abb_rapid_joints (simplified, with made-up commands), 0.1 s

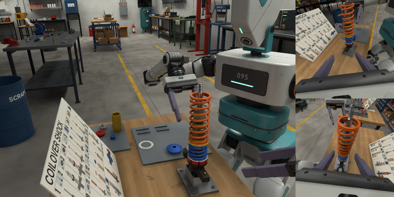R joints 70 47 -48 128 -91 71 8, 409 -30 972, 27 69 -67, 93 -36 0, 83. L joints 56 72 -42 95 -49 81 -64, 450 256 947, 8 -82 -57, -99 -10 0, 88. Torso joints 237. Base. Camera 984 513 1357, -54 -76 -37, -81 59 -4
T_ROB_R: MoveAbsJ [69.8,47.5,-48.5,128.1,-90.9,71.3,7.8], v10, fine, tool0;
T_ROB_R: g_MoveTo 83.3;
T_ROB_L: MoveAbsJ [55.9,72.5,-41.6,94.9,-48.7,81.4,-63.6], v10, fine, tool0;
T_ROB_L: g_MoveTo 87.6;
Set_torso [237.1];
Set_base [0.0,0.0,0.0];

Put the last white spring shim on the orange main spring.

T_ROB_R: MoveAbsJ [66.1,52.1,-44.3,117.9,-75.5,75.0,-18.2], v500, fine, tool0;
T_ROB_R: g_MoveTo 89.3;
T_ROB_L: MoveAbsJ [55.9,72.4,-41.7,94.8,-48.8,81.4,-63.6], v10, fine, tool0;
Set_base [-0.2,-0.1,0.0];
